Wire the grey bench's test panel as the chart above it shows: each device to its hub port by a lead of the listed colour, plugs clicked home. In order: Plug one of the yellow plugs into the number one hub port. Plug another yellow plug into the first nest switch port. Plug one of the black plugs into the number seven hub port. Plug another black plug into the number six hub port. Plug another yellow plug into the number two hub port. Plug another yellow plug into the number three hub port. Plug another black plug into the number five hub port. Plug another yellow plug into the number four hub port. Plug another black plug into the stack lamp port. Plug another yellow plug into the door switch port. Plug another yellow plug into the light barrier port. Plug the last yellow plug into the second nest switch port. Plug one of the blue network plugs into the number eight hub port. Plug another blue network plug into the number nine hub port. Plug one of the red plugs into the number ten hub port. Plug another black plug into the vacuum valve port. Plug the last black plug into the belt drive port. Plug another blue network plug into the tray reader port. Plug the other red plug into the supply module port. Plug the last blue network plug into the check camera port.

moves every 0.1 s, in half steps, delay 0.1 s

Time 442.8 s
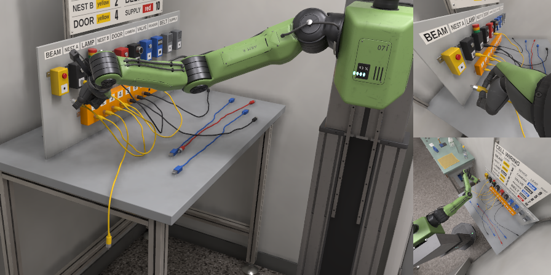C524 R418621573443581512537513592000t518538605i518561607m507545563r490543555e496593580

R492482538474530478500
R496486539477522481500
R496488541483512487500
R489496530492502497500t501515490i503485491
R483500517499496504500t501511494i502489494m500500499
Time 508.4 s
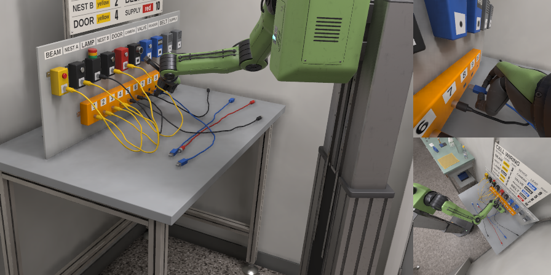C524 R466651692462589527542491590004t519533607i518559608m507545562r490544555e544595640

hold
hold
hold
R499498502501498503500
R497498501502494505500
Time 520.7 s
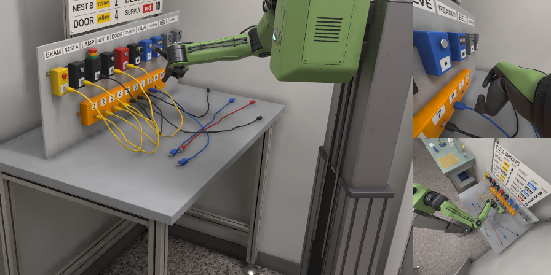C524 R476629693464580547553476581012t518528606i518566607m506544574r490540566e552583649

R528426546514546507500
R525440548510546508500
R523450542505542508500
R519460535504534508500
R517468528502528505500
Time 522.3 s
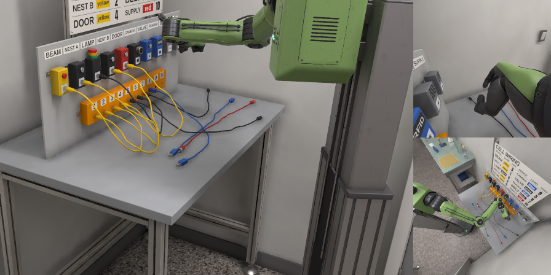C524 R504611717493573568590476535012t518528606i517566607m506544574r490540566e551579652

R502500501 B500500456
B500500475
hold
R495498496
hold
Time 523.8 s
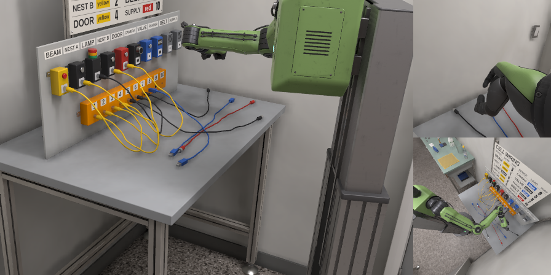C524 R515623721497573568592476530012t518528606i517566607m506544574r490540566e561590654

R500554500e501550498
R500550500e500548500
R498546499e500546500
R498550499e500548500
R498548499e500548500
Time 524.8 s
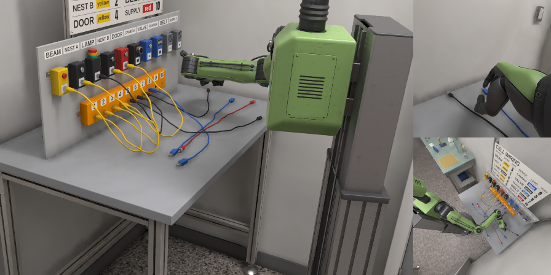C524 R515648721496573568592477530012t518528606i517566607m506544574r490540566e561615654

R500546500e500546500
R500548500e500546500
R498546499e500546500
R498544499e500546500
R498536499e499542502
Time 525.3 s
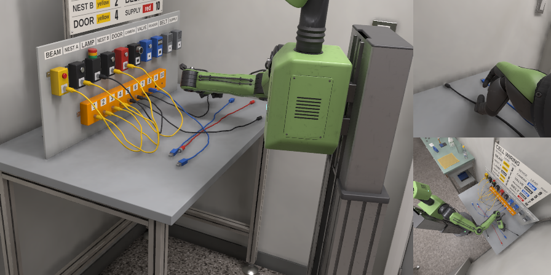C524 R515660721497573568592476530012t518528606i517566607m506544574r490540566e561628654

R500526500e499532502
R500514500
R500504500
hold
hold
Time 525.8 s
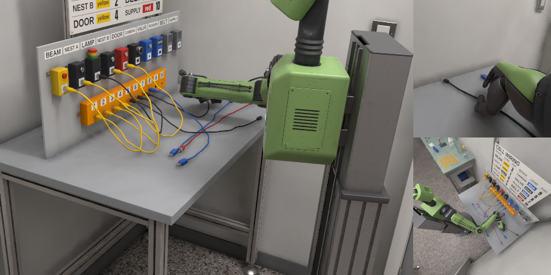C524 R515664721497573568592476530012t518528606i517566607m506544574r490540566e561632654

hold
R502494505499506502500
R505486510499512504500
R509478516498520506500
R515476523495528509500
R523478530493536512500
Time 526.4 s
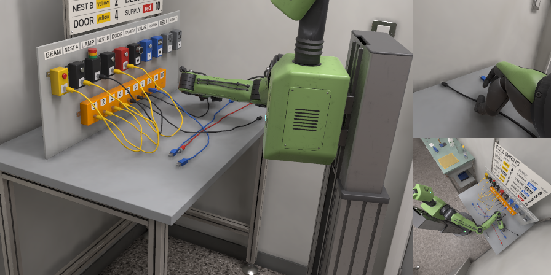C524 R517660724503575567597481517012t518528606i517566607m506544574r490540566e556630655

R532484533493540514500
R542490530490546515500
R547498524487548517500
R545508510487546517500
R540514500488542515500
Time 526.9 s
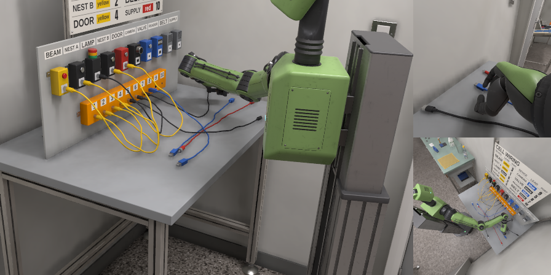C524 R528659730516582555598495479012t518528606i517566607m506544574r490540566e544624655

R534516494491536512500
R528518489493530508500
R517518487494522504500
R510516489497514503500
hold
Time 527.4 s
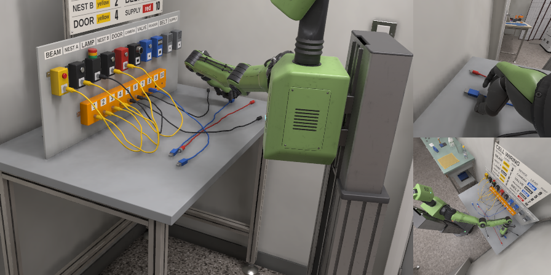C524 R534663728522586545590499457012t518528606i517566607m506544574r490540566e539620655

R503502499
R500500500500500500500
hold
R500500500
R504504508501500503500
R509510516503498503500
R511518521504498506500
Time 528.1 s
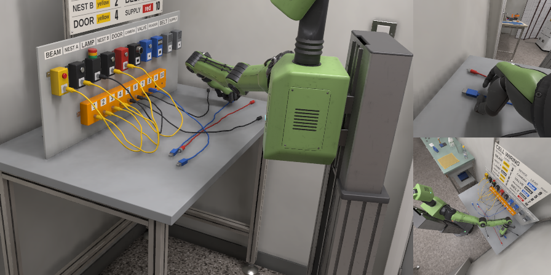C524 R535665729521586546590501456012t518528606i517566607m506544574r490540566e538620655

R511526521504498506500
R507526515505498504500
R503524510503498503500
R500514504502498501500
hold
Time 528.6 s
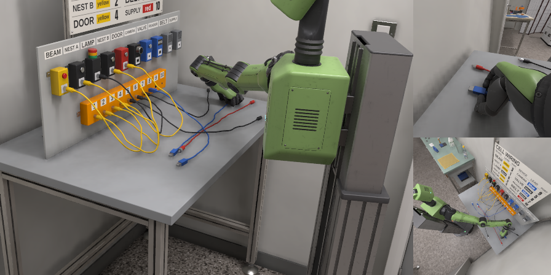C524 R537670732517586549590506458012t518528606i518565606m506544574r490540566e538619655

Rt500505500i500497501
hold
Ri500497501
Rt500502500i500497501
Rt500502500i500496501
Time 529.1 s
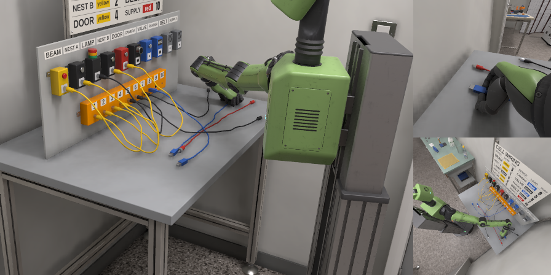C524 R537670732517586549591505458006t518532606i518562607m506544574r490540566e538619655

Rt500498500i500501501
Rt501506497i501494498m500500499r500500499
Rt501514493i502487494m500500497r500500497
Rt502519490i503483491
Rt502518490m500500497r500500497
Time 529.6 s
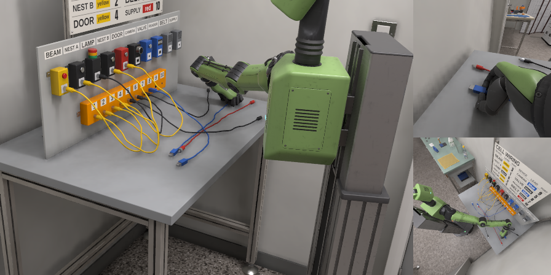C524 R537670732517586549591505458004t518533606i518560607m507544572r490540564e538619655

Ri504483490m500500497r500500497
R499506502t502518489m500500497
Rm500500497r500500497
hold
Rm500500497r500501497
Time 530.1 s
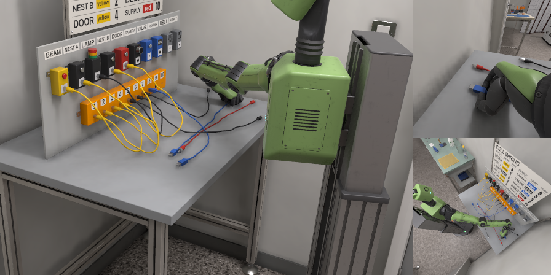C524 R537670733517585549591506458004t519533606i518560607m507544568r490540560e538619655

R498504499
R498496499m500500497r500501498e498490499
R499482502e498478499
R500464500t501517490i504484491m500501498r500501498e500464500
R501450498t500512494i502488494m500501498e500456500
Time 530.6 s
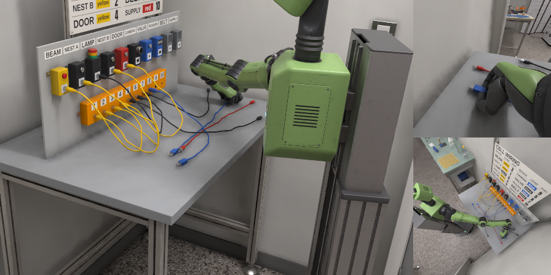C524 R537666733517586549591505458004t519534606i518560607m507544564r490542557e538616655

R501442498t500508496i502491496e501450503
R500446500r500501499e501450503
R500448500e500450500
R500452500e500452500
R501452498e500452500
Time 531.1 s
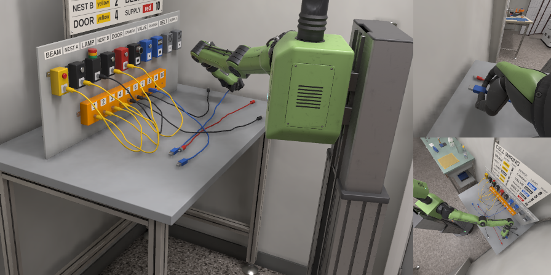C524 R537652733517585549591505458004t518534606i519560608m507545562r490543555e538603655

R501452498e500454500
R501454498e500454500
R500454500e500454500
R500452500e500454500
R500452500e500454500
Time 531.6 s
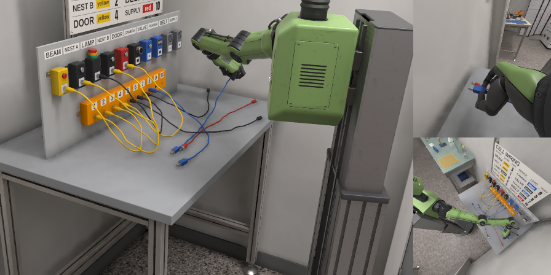C524 R537640733517585549591505458004t518534606i519560608m507545562r490543555e538591655

R501454498e500454500
R501454498e498454499
R501458498e498454499
R500464500e496456499
R498478499e496470499
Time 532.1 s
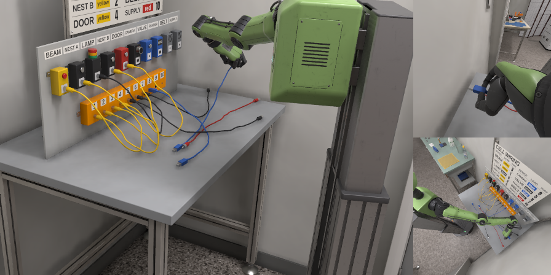C524 R537629733517585549591505458004t518534606i519560608m507545562r490543555e538579655

R498490499
hold
hold
R492502497499494497500
R481508493498488495500
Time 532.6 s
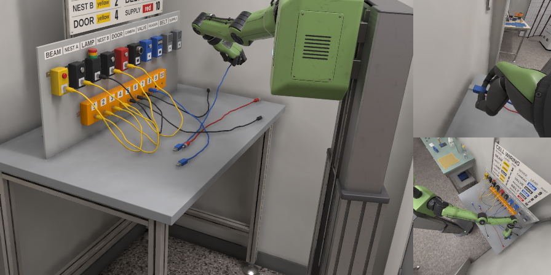C524 R536628733517586549591505460004t518534606i519560608m507545562r490543555e538578655

R468516488496478492500
R457522484497470490500
R444530477498462489500
R438534473498454489500
R433536469498448489500
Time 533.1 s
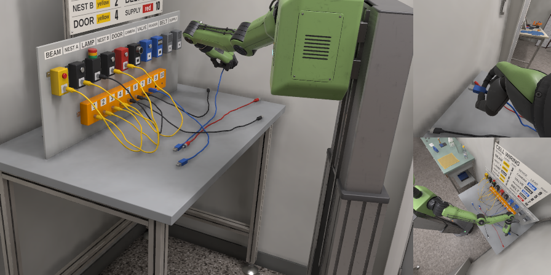C524 R524635728510586551599496487004t518534606i519560608m507545562r490543555e541588651

R431536466499444491500t501509496i501490495
R431534462498442493500t501508496i501491495
R434532461500442496500t501510495i502490494r500500501
R436528459499442497500t501509496i502491495
R436526459501442498500t501511495i502489494
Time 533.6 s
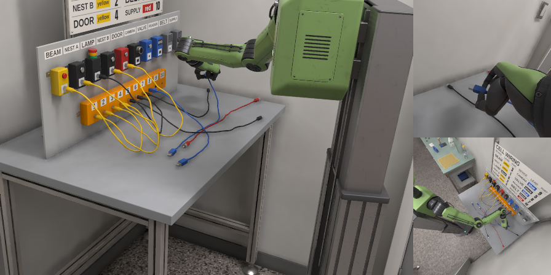C524 R505644718487586549590489542004t519534607i519560608m507545562r490543556e551599647

R437524457500442500500t501509496i502491495
R438522456499442502500t501511495i502489494
R436520453501442503500t501513493i502487492
R436518455500442504500t501511494i501489493r500500499
R432516458500444506500t501513493i503487492
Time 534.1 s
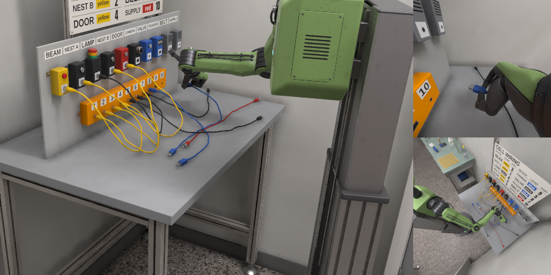C524 R490649707465585538562490578004t519534607i518560608m507545562r490543556e561602646

R430514464499450508500t501515492i503486491
R431510474498460510500t501517491i503484490
R434508488497472509500t502518489i503482488
R449504500t502518490i501482488
R467502507497496503500
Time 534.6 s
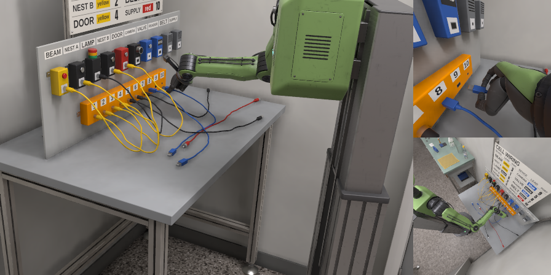C524 R473651702450583524535494593004t519534607i518560608m507545562r490543555e558605643

R485500507t502517491i504483490
Rt501513494i502487493
Rt501508496i502491495
hold
hold
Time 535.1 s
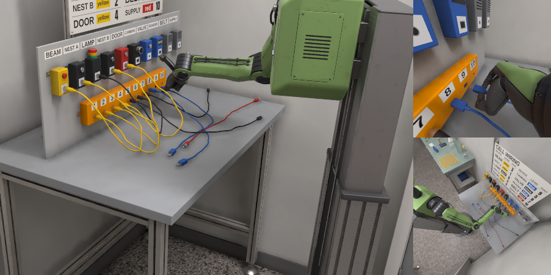C524 R471651703449583523535495593004t519533607i518560608m507545562r490543555e556606643

hold
R502498501
hold
hold
hold
R500500500499500497500
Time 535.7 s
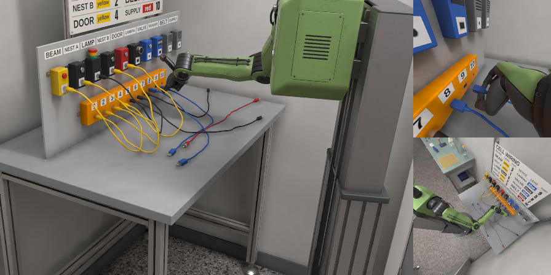C524 R471651703449583523535495593004t519534607i519560608m507545562r490543555e556606643

R498500499498502493500
R494498500498502493500
R490498503498500495500
R490500505
R488500504498500499500
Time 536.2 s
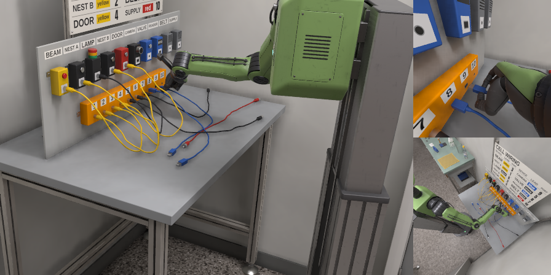C524 R470651703453585523536495593004t519533607i519560608m507545562r490543555e552606642

R490500505
R488498504499500502500
R490498503
R490496503
R490496503500500500500t501511495i502489494r500500501
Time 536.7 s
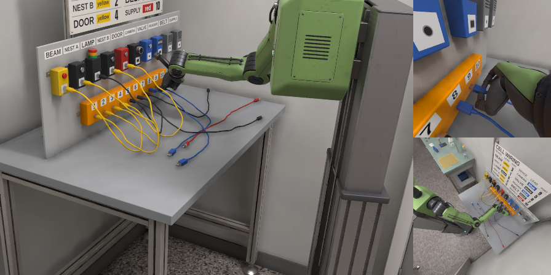C524 R468651704453585521536496593004t519533607i519560608m507545562r490543555e549606641

R490496505t501513494i502488493
Rt502515493i503486492
Rt502517491i503484490
Rt503518490i504483489
Rt503519489i504482488
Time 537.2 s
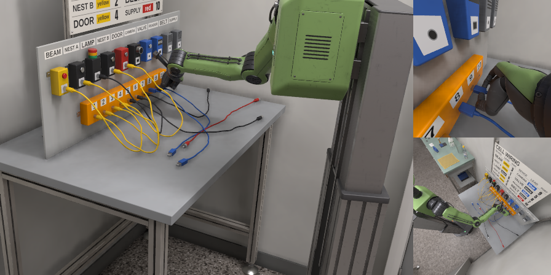C524 R467651705453586521536497593004t518533607i518560608m507545562r490543556e548606641

Rt502515492i503486491
R496500500500500500500t501505498i501495498
Rt500499500i500501500
Rt500497501i499502500
R496498500t500496501i499503500
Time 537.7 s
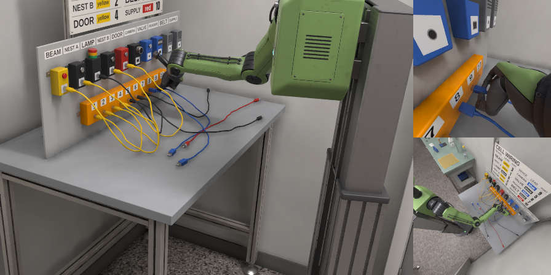C524 R466651705453586521536497593006t518532607i518562608m507545562r490543556e548606641

hold
Ri500502500
Rt501497500i500501500
R499498497
R508498495501502498500t502496500
R518498492501504498500
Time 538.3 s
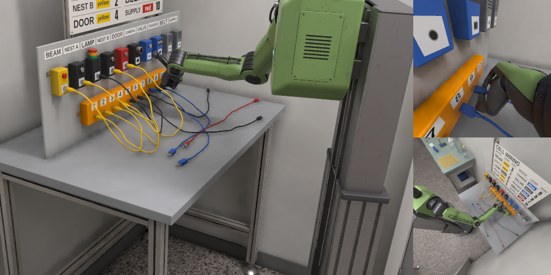C524 R466651705453586521536497593008t517531606i518564608m507545562r490543556e548606641

R525498490501506498500
R526500488501506498500
R517500494t500499501m500500501r500499501
R507500498500502500500m500499506r500498505
Rt499500500m500499508r500499505
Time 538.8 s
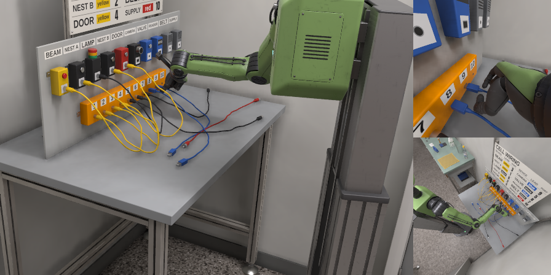C524 R471651703455586523539496592012t519528607i518564608m507545563r490543557e552606642

Rt498505499i500496500m500499510r500498509
Rt498506499i500495500r500499506
hold
Rt500503500i501495500
Ri500495500
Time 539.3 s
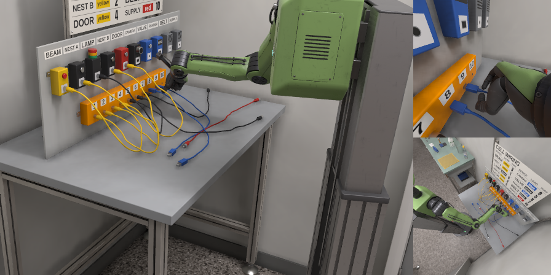C524 R471651703455586524540496592003t517533606i518559608m507543574r490540566e553606642

Rt500502500i500495500
Rt500503500i501495500
Rt500503500i501495500
Rt500503500i501495499
Rt500500499i500499499
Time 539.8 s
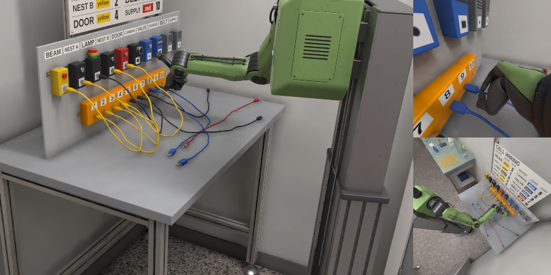C524 R471651703455586524540496592000t517536607i519553609m507543574r490540566e553606642

R498500499t501505497i501495496m500500499r500500499
R493500502i501494496m500500498r500500498
R490500505499500502500
R485498507m500500498r500500498
R480498508499498502500t501506498i501493497m500500498r500500498
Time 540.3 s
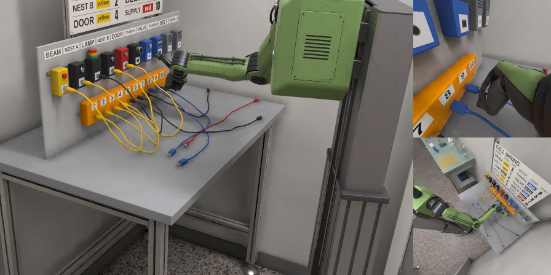C524 R471651704454586523540497592000t516536606i519552608m507544572r490541564e551606641

R480496508t502506497i501493496m500500498
R479498509t503507497m500500498r500500498
R479496509497500501500i502491495
R477496511
R478496509500498500500t504509497i502490495m500500499r500501499
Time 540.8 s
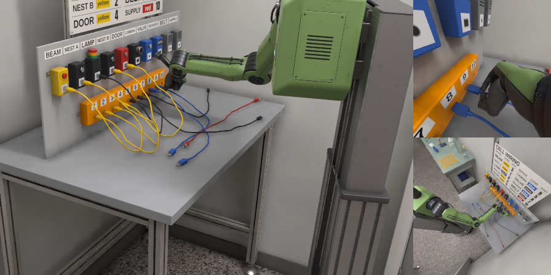C524 R470651705455586522540498592000t514536605i519553608m507544569r490541561e549606641

hold
R487494501t504510496i502490494m500500498r500501499
R493494495500500500500
R493496495501500498500t504506497i501494496m499500501r500500501
Rt503499500i499504498r500499504
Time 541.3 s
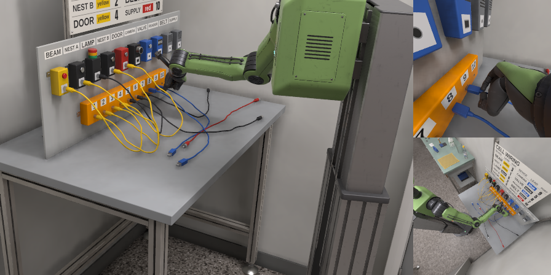C524 R470651704455587522540497592000t515537605i519553608m507544568r490542560e549606641

Rt503493502i499510500m500500502r500499505
R493498502t502492502i499511500m500500502r500499504
R496498505t501493501i499510501m500500502
Rt500497500i499507501m500500502
Ri499503501m500500504
